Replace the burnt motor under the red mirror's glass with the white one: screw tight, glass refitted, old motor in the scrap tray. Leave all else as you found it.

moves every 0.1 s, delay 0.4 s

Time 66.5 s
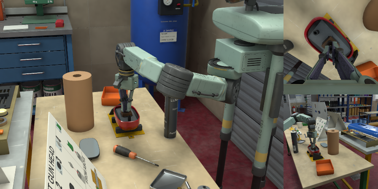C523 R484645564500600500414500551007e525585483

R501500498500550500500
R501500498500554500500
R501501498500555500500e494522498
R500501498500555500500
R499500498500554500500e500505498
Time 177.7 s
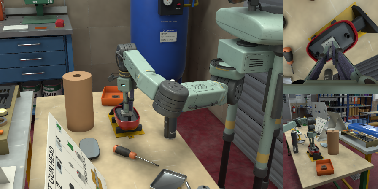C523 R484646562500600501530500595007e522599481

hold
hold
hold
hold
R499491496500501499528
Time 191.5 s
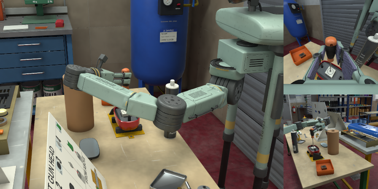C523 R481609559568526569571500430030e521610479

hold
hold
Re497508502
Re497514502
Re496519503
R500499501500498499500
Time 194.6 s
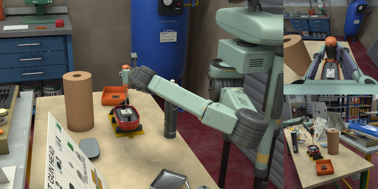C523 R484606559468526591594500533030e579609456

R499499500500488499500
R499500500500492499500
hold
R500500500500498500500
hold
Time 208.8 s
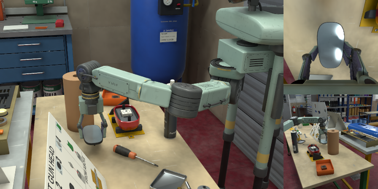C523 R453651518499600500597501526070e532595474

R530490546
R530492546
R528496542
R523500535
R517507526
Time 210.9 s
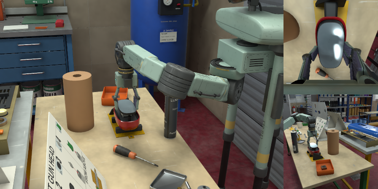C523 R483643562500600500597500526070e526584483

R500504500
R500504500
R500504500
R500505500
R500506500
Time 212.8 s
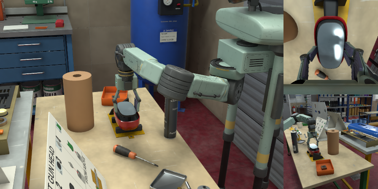C523 R483646563499600500597501526077e525586482

R500498500
R500496500
R500493500
R500490500
R500488500500500500466
R500491499
R500496499
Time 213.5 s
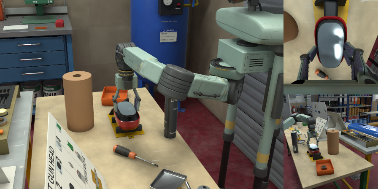C523 R483645563499600500597501526077e526585482

hold
hold
hold
hold
hold
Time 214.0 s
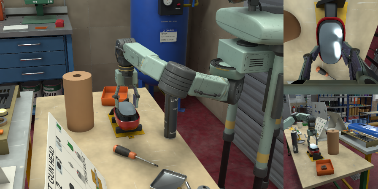C523 R483640562499600500597501526062e526583483

R500502500
R500505500
R500506500
R500506500
R500507500
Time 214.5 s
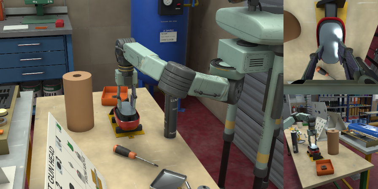C523 R483640562499600500597501526043e526583483

R500509500
R500512500
R500514500
R499515500
R499517500
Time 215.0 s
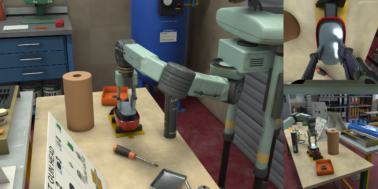C523 R483642562500600500597500526044e526584483

R499518500
R500518500
R499518500
hold
hold
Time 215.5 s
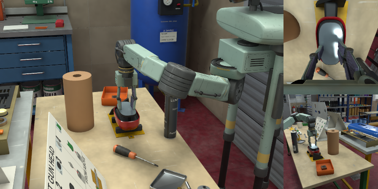C523 R483642562499600500597501526044e526584483

R499512500
R499506501500500500504
R500501501
R500494501500500500540
R500487500
R500482500
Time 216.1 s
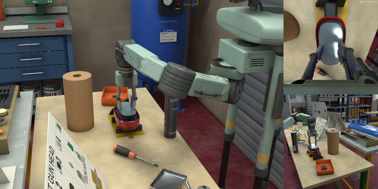C523 R483642562500600500597500526044e526584483

R500477500
R500472500
R500472500
R500477500
R500484500
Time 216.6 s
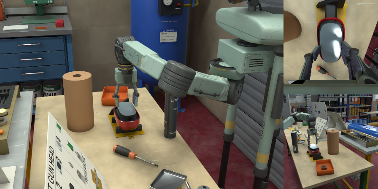C523 R483638562500600500597500526068e526582483

R500491500
R500496500
R500498500
hold
hold
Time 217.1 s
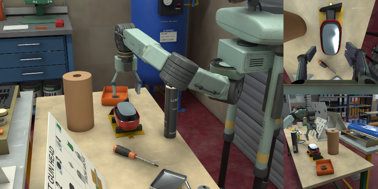C523 R483625562500600500597500526085e528577485

hold
hold
hold
hold
hold
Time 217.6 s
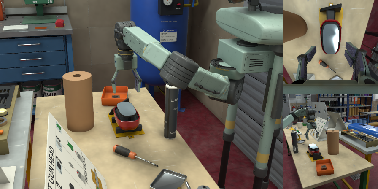C523 R483624562500600500597500526085e528577485

hold
hold
hold
hold
hold
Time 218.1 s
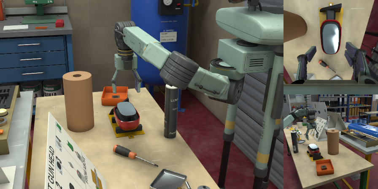C523 R483624562500600500597500526085e528577485

done
